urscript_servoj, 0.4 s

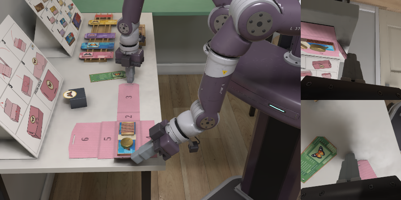R joints 64 26 42 97 -1 16 -95, 206 -491 12, -1 0 -100, -53 85 0, 0. L joints -39 40 35 96 3 -42 -4, 463 -132 41, 62 -46 -64, 62 78 4, 0. Torso joints 674. Base. Camera 874 397 726, -53 -61 -59, -76 65 1
servoj([1.1149, 0.4532, 0.7279, 1.6897, -0.0233, 0.2732, -1.6502]) # right
rq_move(255) # right
servoj([-0.6879, 0.7011, 0.6116, 1.6722, 0.0608, -0.7273, -0.0618]) # left
rq_move(255) # left
set_torso([0.674])
set_base([0.000, 0.000, 0.0000])

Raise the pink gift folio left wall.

servoj([1.1145, 0.4549, 0.7280, 1.6906, -0.0011, 0.2782, -1.6696]) # right
servoj([-0.7808, 0.6865, 0.6051, 1.6796, 0.1625, -0.7132, -0.0789]) # left
set_base([0.000, 0.000, 0.0001])
